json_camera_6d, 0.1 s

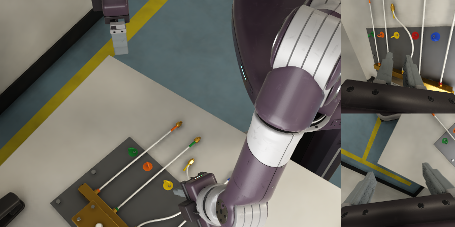R -109 -179 1050, 0 53 85, 10 85 -52, 94. L 29 165 952, -36 8 93, 38 92 6, 24. Base. Camera 1008, 0 -53 -85
{"right": {"position": [-0.109, -0.179, 1.050], "rotation": [0.995, -0.089, 0.050, 0.102, 0.846, -0.523], "gripper": 0.094}, "left": {"position": [0.029, 0.165, 0.952], "rotation": [0.852, -0.379, 0.361, 0.383, 0.922, 0.063], "gripper": 0.024}, "base": [0.000, 0.000, 0.000]}

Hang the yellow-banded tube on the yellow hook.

{"right": {"position": [-0.109, -0.179, 1.050], "rotation": [0.995, -0.088, 0.051, 0.102, 0.846, -0.523], "gripper": 0.094}, "left": {"position": [0.044, 0.180, 0.964], "rotation": [0.803, -0.445, 0.397, 0.403, 0.895, 0.188], "gripper": 0.024}, "base": [0.000, 0.000, 0.000]}
